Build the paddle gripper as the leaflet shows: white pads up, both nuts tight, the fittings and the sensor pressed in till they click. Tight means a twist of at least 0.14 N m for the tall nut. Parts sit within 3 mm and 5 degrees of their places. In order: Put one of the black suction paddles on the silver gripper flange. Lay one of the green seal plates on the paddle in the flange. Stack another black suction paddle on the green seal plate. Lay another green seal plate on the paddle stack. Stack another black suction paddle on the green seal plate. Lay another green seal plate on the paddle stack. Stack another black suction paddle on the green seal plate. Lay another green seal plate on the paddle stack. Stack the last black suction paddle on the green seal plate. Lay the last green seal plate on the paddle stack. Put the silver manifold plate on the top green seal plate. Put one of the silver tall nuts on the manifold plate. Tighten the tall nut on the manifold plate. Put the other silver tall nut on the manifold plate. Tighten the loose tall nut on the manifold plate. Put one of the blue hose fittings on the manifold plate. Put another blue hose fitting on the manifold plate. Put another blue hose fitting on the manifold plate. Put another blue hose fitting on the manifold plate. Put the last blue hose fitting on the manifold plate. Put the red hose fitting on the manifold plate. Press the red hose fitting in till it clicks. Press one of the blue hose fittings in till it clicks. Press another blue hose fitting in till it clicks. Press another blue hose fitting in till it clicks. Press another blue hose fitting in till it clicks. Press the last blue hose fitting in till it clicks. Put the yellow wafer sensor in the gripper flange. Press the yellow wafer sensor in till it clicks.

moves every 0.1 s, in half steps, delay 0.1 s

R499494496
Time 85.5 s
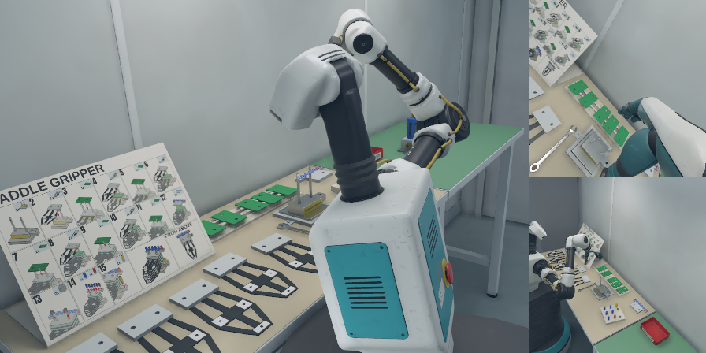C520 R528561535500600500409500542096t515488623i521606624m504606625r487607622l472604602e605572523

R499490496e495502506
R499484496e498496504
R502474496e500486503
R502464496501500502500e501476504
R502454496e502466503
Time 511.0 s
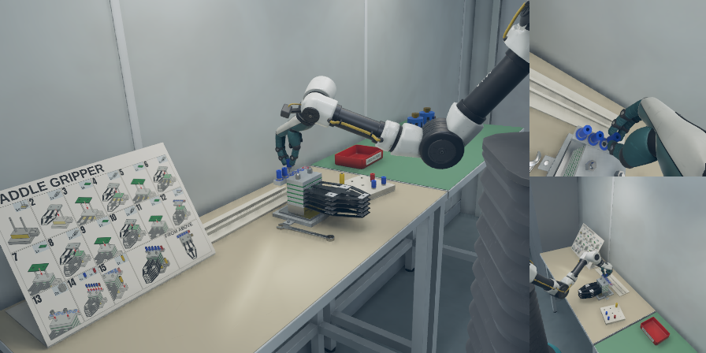C520 R513599558498600503434497575005t516537624i524557625m507557625r490542556l478542551e600579510

hold
hold
R500496497503500500500
R502500496504500502500
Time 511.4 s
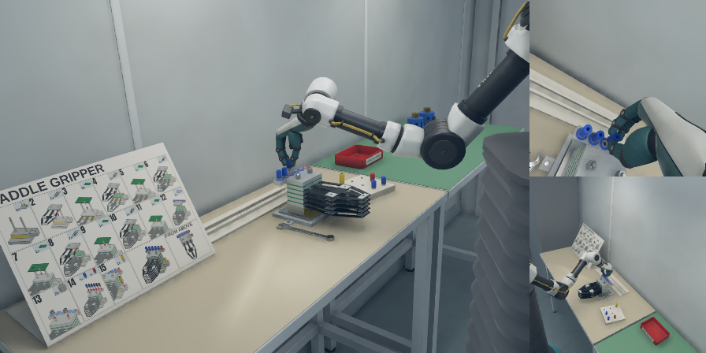C520 R513599558497600503434496575005t516537624i524557625m507557625r490542556l478542551e600579510

R504504495505500504500t502516494
R505504496506500505500
R505504496505500504500
R503506498
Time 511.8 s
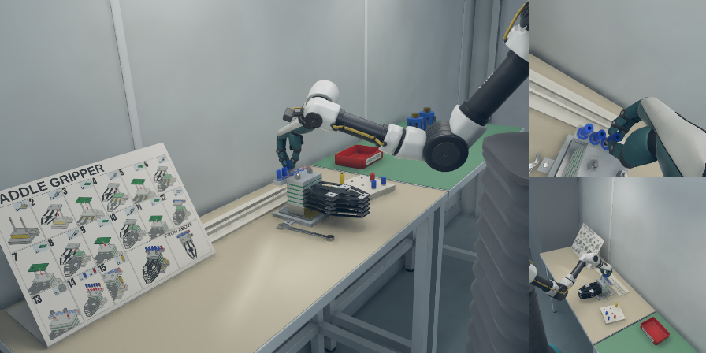C520 R513600558495600506434492574005t516537624i524557625m507556625r490542556l478542551e602580509

R502508499
R502510499
R500510497
R502508496
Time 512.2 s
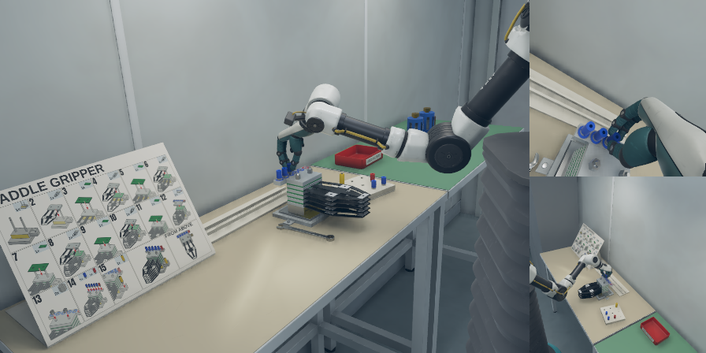C520 R513603558495600507434491574005t516537624i524557625m507556625r490542556l478542551e603581508

R502504496
R500496497
R500494497
hold
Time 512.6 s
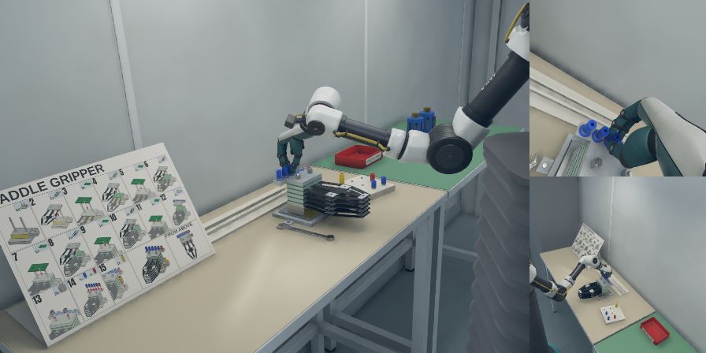C520 R513604558495600507434491574005t516537624i524557625m507556625r490542556l478542551e603581508

hold
hold
hold
R502494496t501511497i498494498m499494497
R502492496t500503499i500499499m500498499
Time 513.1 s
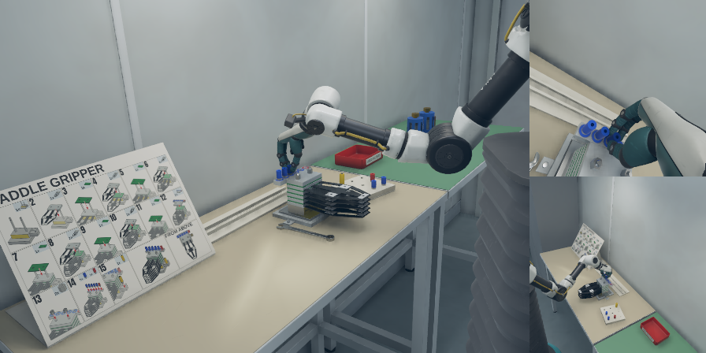C520 R513603558495600507434491574005t516537624i524557625m507556625r490542556l478542551e603581508

R500492497t500499500i500502500m500502500
R500488497t500497500i500504500m501504500
R502472499t500494500i500506500m500508500r500500501l500500501
R510454500501502502500t500490500i500509500m500510500r500500503l501498503
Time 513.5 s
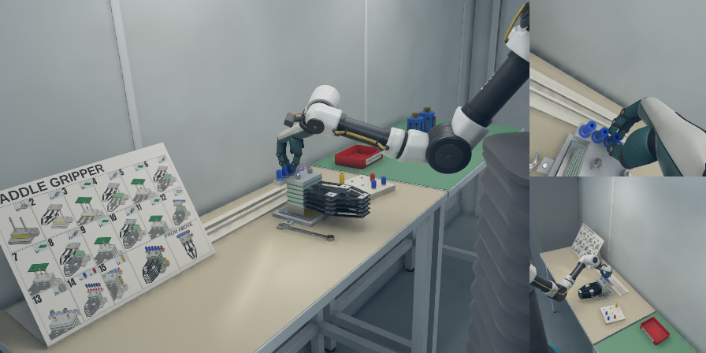C520 R513603558495600507434491574009t516535624i524560625m507559625r490542556l478542551e603581508

R544452514500512500500t499493500i500506500m499507500r500499504l500499503
R582462528498524501500r500498507l501498505
R610488539496532501500l500499503
R621510543496534501500r500500503l500500502
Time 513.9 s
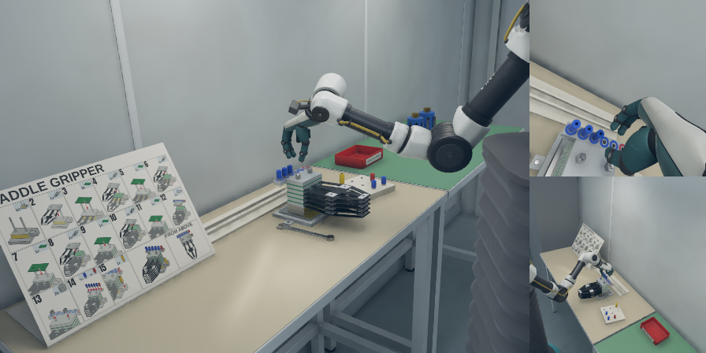C520 R520595561495600507440491579026t515527624i524567625m506568625r490541561l478540555e606582512

R623528544496534498500r500500502l500500502
R619532543496534498500r500500502l501499502
R619538540498534497500l501499503
R616542539498534497500
